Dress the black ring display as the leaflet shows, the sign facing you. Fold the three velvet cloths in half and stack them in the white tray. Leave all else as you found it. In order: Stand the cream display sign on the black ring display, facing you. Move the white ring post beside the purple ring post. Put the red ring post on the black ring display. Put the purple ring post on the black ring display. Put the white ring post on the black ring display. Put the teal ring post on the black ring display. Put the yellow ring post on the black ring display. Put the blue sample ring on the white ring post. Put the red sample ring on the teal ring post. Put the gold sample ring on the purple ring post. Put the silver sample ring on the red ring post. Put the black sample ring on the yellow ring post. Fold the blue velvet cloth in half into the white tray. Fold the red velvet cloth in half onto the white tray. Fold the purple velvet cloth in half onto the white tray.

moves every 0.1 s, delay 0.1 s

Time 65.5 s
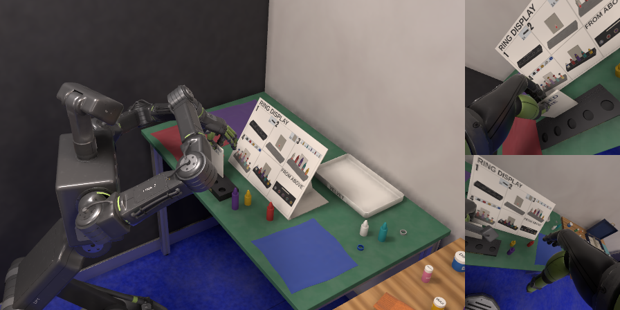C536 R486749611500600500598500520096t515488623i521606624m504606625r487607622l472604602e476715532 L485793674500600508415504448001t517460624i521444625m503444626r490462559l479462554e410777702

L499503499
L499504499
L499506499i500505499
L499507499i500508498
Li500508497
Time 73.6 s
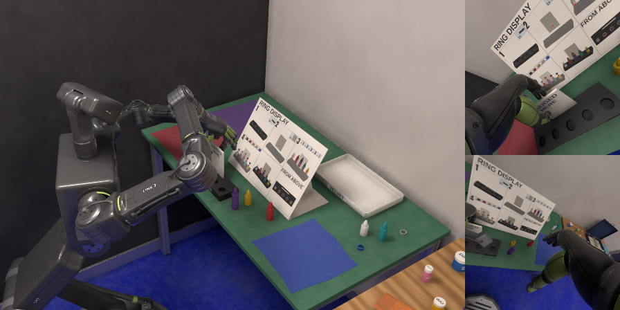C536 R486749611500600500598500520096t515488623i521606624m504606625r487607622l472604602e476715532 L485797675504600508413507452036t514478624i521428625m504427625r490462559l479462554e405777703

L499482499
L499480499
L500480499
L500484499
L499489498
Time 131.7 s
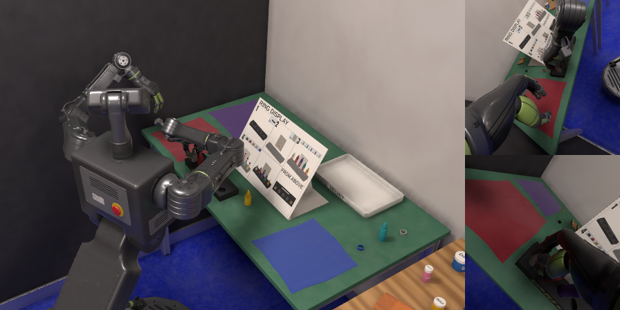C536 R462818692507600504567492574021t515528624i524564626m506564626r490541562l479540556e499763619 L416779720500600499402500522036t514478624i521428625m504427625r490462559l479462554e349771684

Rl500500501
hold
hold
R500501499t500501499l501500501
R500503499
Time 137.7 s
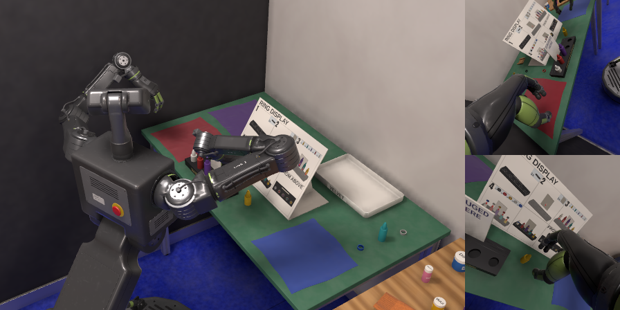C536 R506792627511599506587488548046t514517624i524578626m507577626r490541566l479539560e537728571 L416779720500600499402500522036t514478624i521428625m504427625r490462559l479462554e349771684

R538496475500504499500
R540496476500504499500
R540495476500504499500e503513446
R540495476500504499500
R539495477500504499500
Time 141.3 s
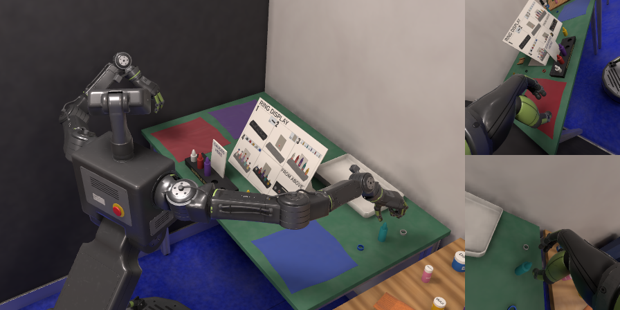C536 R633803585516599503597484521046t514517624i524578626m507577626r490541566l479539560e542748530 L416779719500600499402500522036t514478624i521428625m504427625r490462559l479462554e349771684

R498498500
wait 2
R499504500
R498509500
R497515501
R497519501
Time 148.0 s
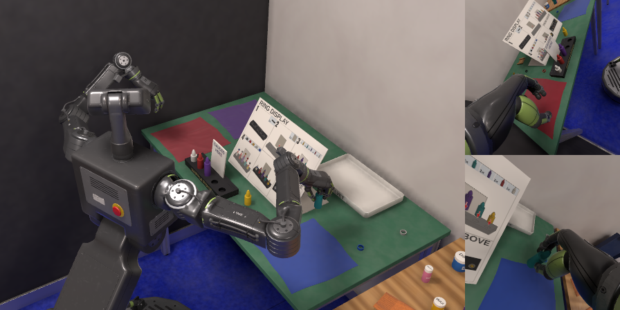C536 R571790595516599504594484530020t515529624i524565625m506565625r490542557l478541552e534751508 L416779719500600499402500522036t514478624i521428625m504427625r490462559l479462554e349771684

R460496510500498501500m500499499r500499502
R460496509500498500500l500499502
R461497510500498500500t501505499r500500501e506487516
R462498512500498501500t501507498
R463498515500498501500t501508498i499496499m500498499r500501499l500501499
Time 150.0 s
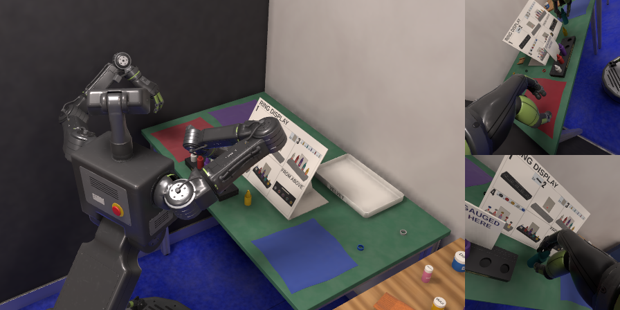C536 R497794637515599507591483539021t515529625i524566626m507565625r490541561l478540555e528722585 L415779720500600499402500522036t514478624i521428625m504427625r490462559l479462554e349771684

R476506527t500502499r500500501e470492531
R478508525502499500500m499500500l500500501e473498528
R482511522t500501500r500500502l500500502
R486515519t501502499
R490518514t501504499i499498499m500498499
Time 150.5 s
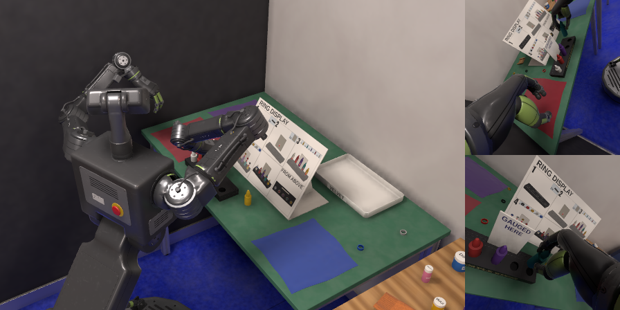C536 R485799652515598509590482540022t515529624i524566626m506565625r490541563l479540557e515722601 L415779720500600499402500522036t514478624i521428625m504427625r490462559l479462554e349771684

R494518510r500500499l500500499e493519514
R497518506t501506499i499497499m500498499r500500498l500500498e497521511
R500519502t501509498i499495499m500497499r500500497l500500498
R501515500t501510498i499494499m500496499r499500497l501501498
R501511500r499500497l501501498
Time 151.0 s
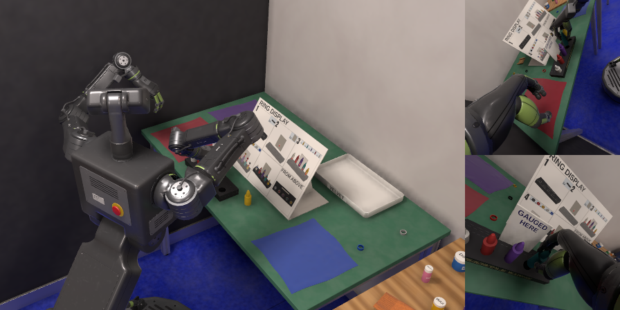C536 R483809656515598509590482540020t516530624i523566625m506564625r490541561l478540556e511731608 L416779720500600499402500522036t514478624i521428625m504427625r490462559l479462554e349771684

Rt500508498l501501498
Rt500506498i500496498m500498499r500501497l500500498
R500499499t500504499i500497499m500499500r500501498l500500498
Rt500503499r500501500l500500499
Rt500505499r500500502l500500501
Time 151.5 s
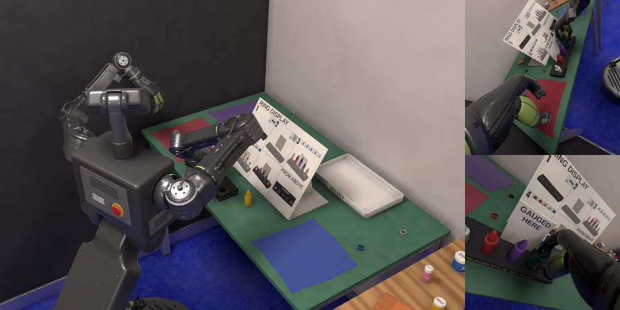C536 R483811657515598509590482540020t515530624i524565625m506564625r490542557l478541552e511733609 L416779720500600499402500522036t514478624i521428625m504427625r490462559l479462554e349771684

hold
R501499498t501505499
Rl501500501
R501499498t501504499
Rr500500501
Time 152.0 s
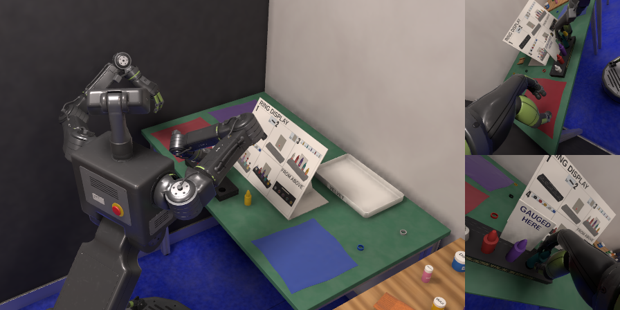C536 R483812657515598509590482540021t515529624i524565625m506565625r490542559l478541554e511733609 L416779720500600499402500522036t514478624i521428625m504427625r490462559l479462554e349771684

Rm500499499
Rl500499501
R500500499
R501501498t500506499
R501502498t500507498i499496499m500498500r500500499l500501499
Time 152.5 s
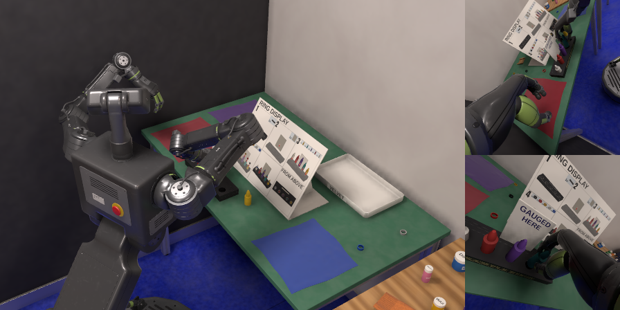C536 R483812657515598509590482540021t515529624i524565625m506565625r490542560l478540555e511733609 L416779720500600499402500522036t514478624i521428625m504427625r490462559l479462554e349771684

R501503498r500500498
R500503498l500501498
R500503498t501506499
R500503498
R501502499l501500500
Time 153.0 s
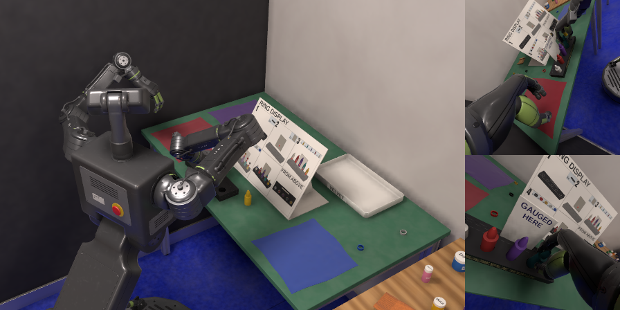C536 R483814656515598509590482540020t515530624i523565625m506565625r490542559l478541553e511734609 L416779720500600499402500522036t514478624i521428625m504427625r490462559l479462554e349771684

R501501499t501505499
R500501499t501504499i500497499m500499499
R500501498r500500501l500499501
Rt500503499r500500502l500499502
Rt500505499m500499500
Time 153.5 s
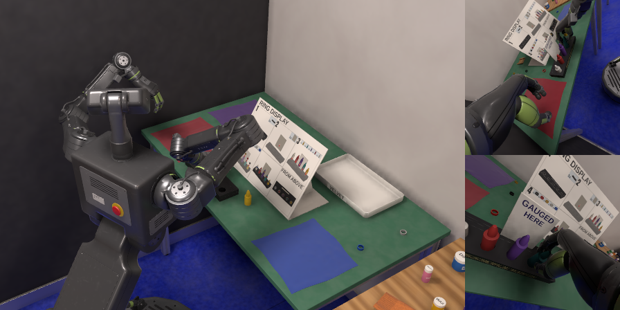C536 R483815656515598509590482540021t515529624i524565625m506565625r490541559l478540554e511735610 L416779720500600499402500522036t514478624i521428625m504427625r490462559l479462554e349771684

Rt501507498i499496499
Rt501508498m500498500r500500499l501501499
R500499499r500501498l501501498
R500501499r500501497
R500503499
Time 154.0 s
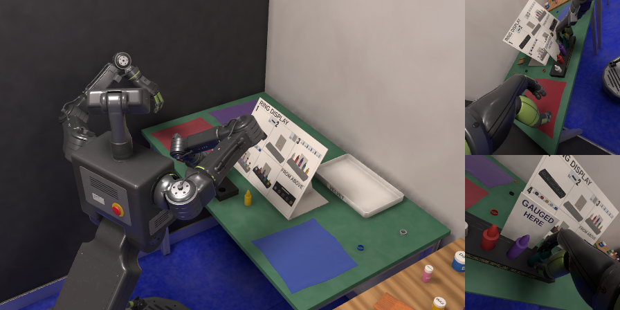C536 R483815656515598509590482540020t515530624i523565625m506565625r490542559l479541553e511735610 L416779720500600499402500522036t514478624i521428625m504427625r490462559l479462554e349771684

R500503499
R500502499
R500503499t501506498
hold
R500501498t501505499r500500501
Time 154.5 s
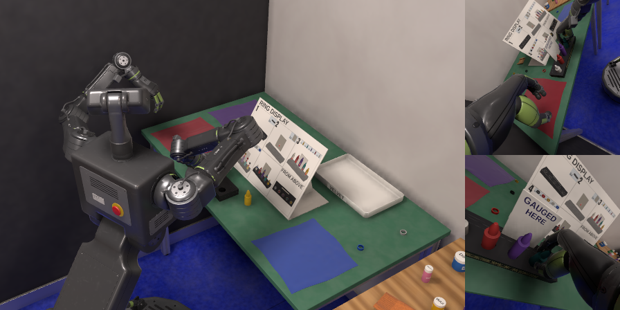C536 R483817656515598509590482540020t515530624i523566625m506565625r490542558l479541553e511736610 L416779720500600499402500522036t514478624i521428625m504427625r490462559l479462554e349771684

Rt501508499i499495499m500497499
Rt501510498i499494499m500496499r500500499l500500499
Rt501509498
Rt500504499i500496499m500498499r500500499
R500500498t500499500i500499500m500500499r500500501l500500501
R499500497t500497500i500502500m500502500
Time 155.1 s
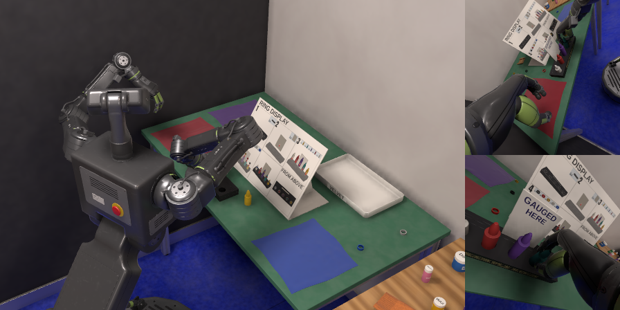C536 R483817656515598510590482540019t516531624i524566626m506565626r490542557l479541552e511736610 L416779720500600499402500522036t514478624i521428625m504427625r490462559l479462554e349771684

Rt500496500i500504500m500504500
R499499498
hold
Rt500499500m500501500
Rt500499500i500499500m500501500r500500502l500500501
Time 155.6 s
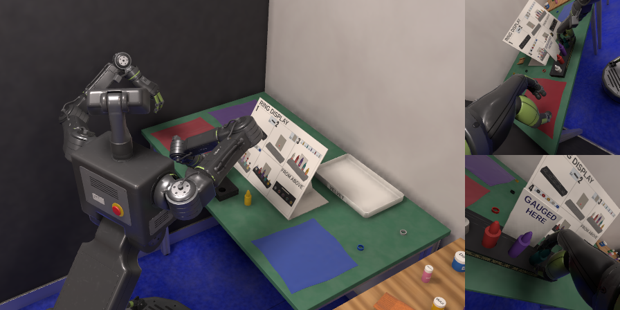C536 R483817656515598509590482540028t515526624i524570626m506569625r490542558l478541553e511736611 L416779720500600499402500522036t514478624i521428625m504427625r490462559l479462554e349771684

Rm500501500
Rt500499500r500499501
Rl501499501
R500498499
R500496499
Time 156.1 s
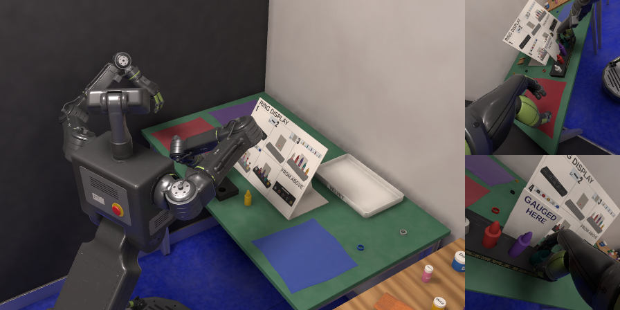C536 R483817656515598509590482540029t515525624i524569626m506570625r490541560l478541554e511736611 L416779720500600499402500522036t514478624i521428625m504427625r490462559l479462554e349771684

R500493498
R500490498
R500487498
R499486498r500500501
R497487498t500499500r500500502l500500502
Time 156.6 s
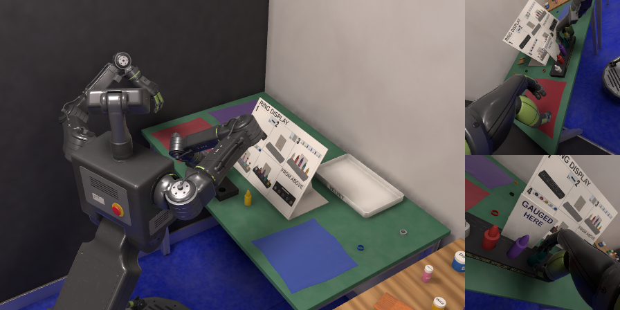C536 R483813656515598509590482540029t515525624i524569626m506570625r490541560l479540555e511734610 L416779720500600499402500522036t514478624i521428625m504427625r490462559l479462554e349771684

R497488497i500501500r500499504
R498491497l500500503
hold
Rr500500502
Rl500500501
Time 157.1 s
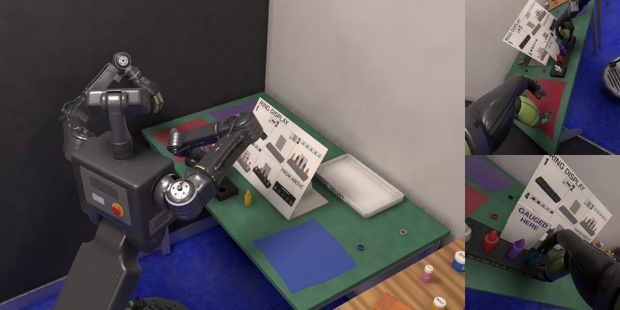C536 R482809655515598509590482540030t515524624i524570626m506570625r491540565l479540558e511731609 L416779720500600499402500522036t514478624i521428625m504427625r490462559l479462554e349771684

Rt500499500
R500496499t500492500i500507500m500508500l500499501
R499491499
R501486496
R506484490
R513485484499501500500
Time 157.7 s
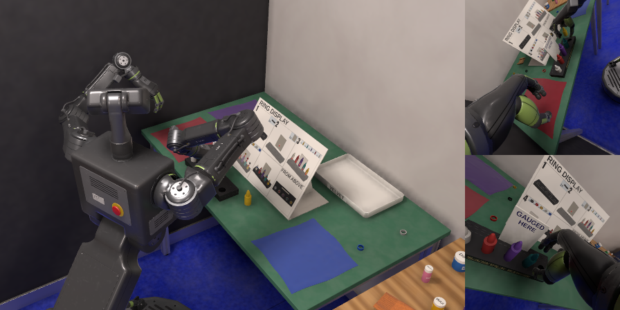C536 R482805654515598509590482540045t515517624i524577626m506578625r491540566l479539559e511729608 L416779720500600499402500522036t514478624i521428625m504427625r490462559l479462554e349771684

R521489478498501501500
R527494476497501502500
R531500475497501502500
R533504477498501502500
R535506480
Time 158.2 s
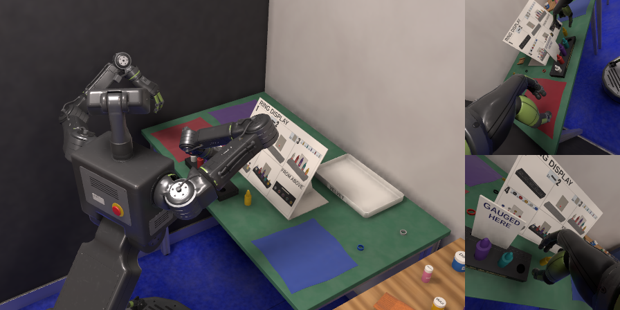C536 R495802643513599505591486539046t515517624i524577626m506578625r491540566l479539559e522725595 L416779720500600499402500522036t514478624i521428625m504427625r490462559l479462554e349771684

R536508482499501501500
R536509482499501502500
R533508484
R525506488
R516504492500501500500
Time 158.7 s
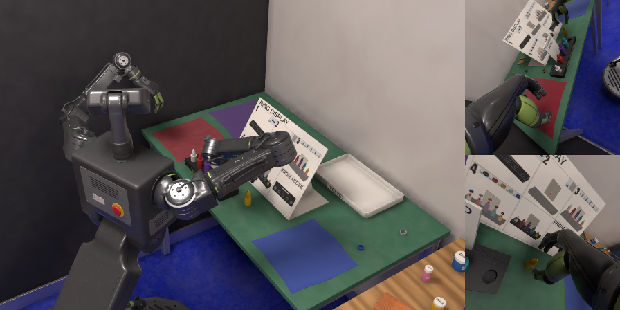C536 R513806634510599504592489538046t515517624i524577626m506578625r491540566l479539559e535728577 L416779720500600499402500522036t514478624i521428625m504427625r490462559l479462554e349771684

hold
hold
R500499499
hold
R500502498
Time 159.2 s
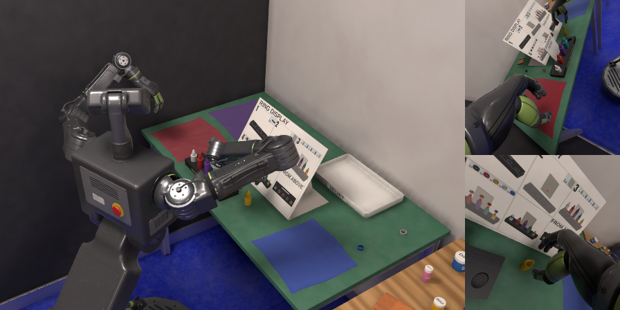C536 R515807633510599503592490537046t515517624i524577626m506578625r491540566l479539559e537729573 L416779720500600499402500522036t514478624i521428625m504427625r490462559l479462554e349771684

R500506499
R501511499
R501516500e500507507
R500519499e500509508
R500519499e500511508
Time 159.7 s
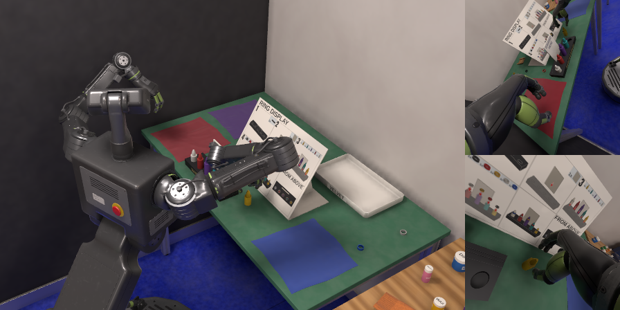C536 R516813633510599503592489537046t515517624i524577626m506578625r491540566l479539559e537732575 L416779720500600499402500522036t514478624i521428625m504427625r490462559l479462554e349771684

R500517499e500511507
R500516499
R500514499
R501510499
R501506498
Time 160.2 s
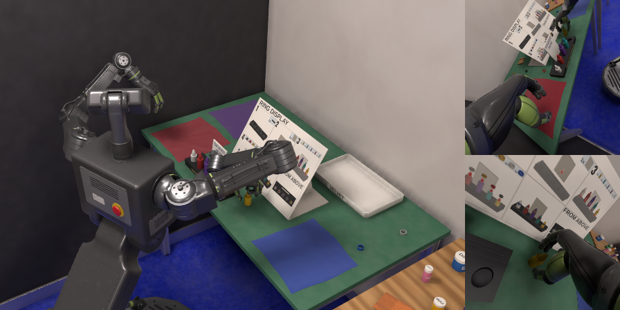C536 R516822633510599503592489537046t515517624i524577626m506578625r491540566l479539559e537737579 L416779720500600499402500522036t514478624i521428625m504427625r490462559l479462554e349771684

R500502498
hold
R500499499
hold
Rt500512501i500488500m500488500
hold
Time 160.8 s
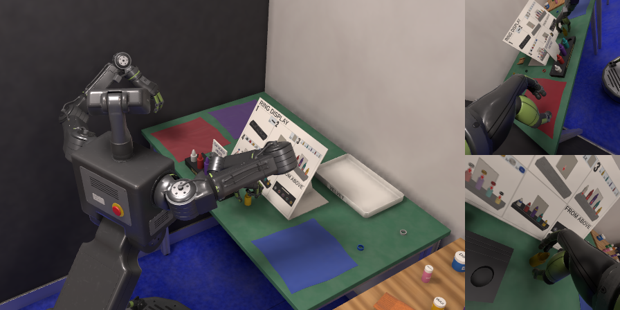C536 R516823633510599503592489537045t515517624i524577626m506577625r491540566l479539559e537739579 L416779720500600499402500522036t514478624i521428625m504427625r490462559l479462554e349771684

Rt500505500i500498500m500495500
Rt500506498i499496499m500497499
Rt500501500i500498500m500499500
Rt500506499i500494499m500496499
Rt501510498i500494499m500495499r499500497l501500498
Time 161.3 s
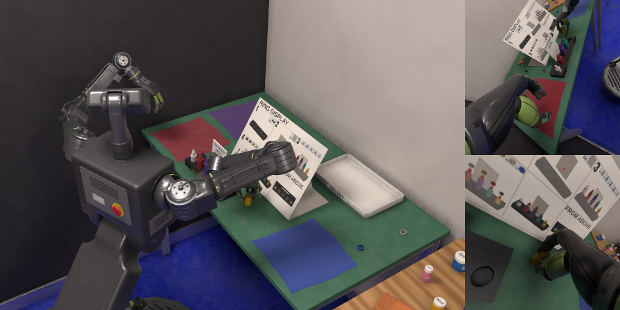C536 R516823633510599503592489537023t515528624i524566626m506567625r491540566l479539559e537739579 L416779720500600499402500522036t514478624i521428625m504427625r490462559l479462554e349771684

Rt501511497i499494498m500495498
Rr500500497l501501497
Ri499494499m500495499r500500497
Rm500496499l501500498
Rr500500497l500500498
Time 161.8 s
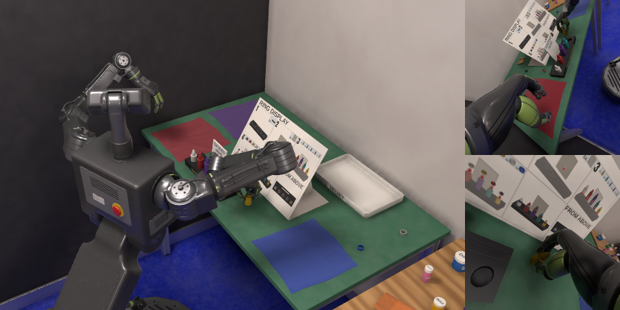C536 R516823633510599503592489537020t515530624i524565625m506565625r490540562l479540556e537739579 L416779720500600499402500522036t514478624i521428625m504427625r490462559l479462554e349771684

Rt500506499i499496499m500498499l500500498
R500498499t500504499i499497499r500501498l500500498
R500496499t500503499i499498499m500499499l500501499
R500492499i500498499m500499500r500502500l500501500
R500487499t501504499r500501501
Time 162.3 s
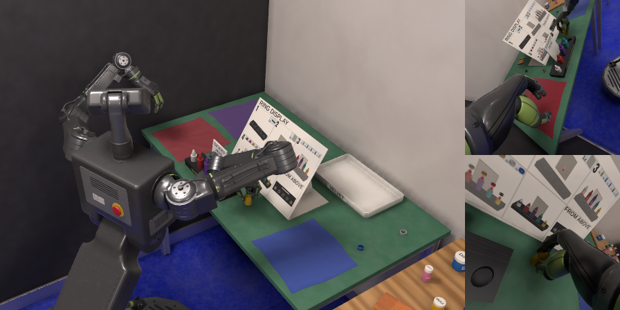C536 R516823633510599503592489537021t515529624i523564625m506565625r490541559l479540553e537738579 L416779720500600499402500522036t514478624i521428625m504427625r490462559l479462554e349771684

R500483498t501505499l500500501
R500481498t501506499i499497499m500497499
R500481499r500500499l500500499
R501485499i499496499
R501490499
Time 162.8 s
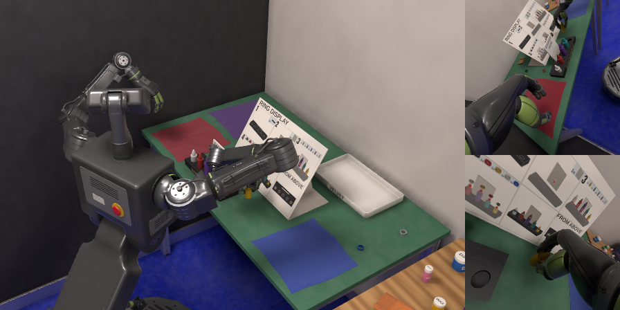C536 R515814633510599504592489537020t515529624i524565625m506565625r490542559l478541554e537733576 L416779720500600499402500522036t514478624i521428625m504427625r490462559l479462554e349771684

R500495499
hold
Ri500497500m500498500
Rt501505499
R497499500m500499499
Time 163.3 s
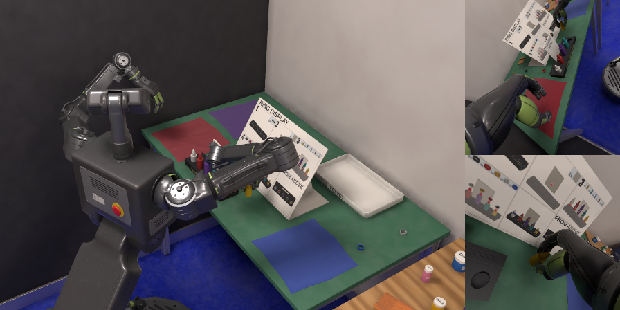C536 R516812633510599503592489537020t515529624i524565626m506565625r490541559l478541553e537732575 L416779720500600499402500522036t514478624i521428625m504427625r490462559l479462554e349771684

R492498502500499500500t500503499i499498499r499500501l501500501
R484497506
R477497510499499500500
R473496512499499500500t501505499r500500501l500500501
R471496512499498500500t501507498i500496499m500498499r501500500
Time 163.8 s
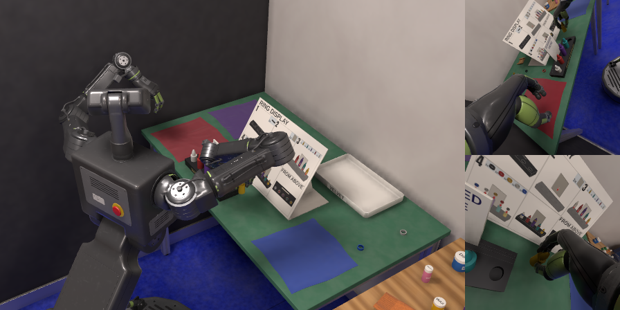C536 R508811637510599503592490539021t515529624i523565625m506565625r490541560l479541554e534732582 L416779720500600499402500522036t514478624i521428625m504427625r490462559l479462554e349771684

R472497511499498500500t501508498m500497499r500501498l500500499e482497527
R476500510l500501498
R480503508r500501497
R484507507r500501498l500501498
R488508505
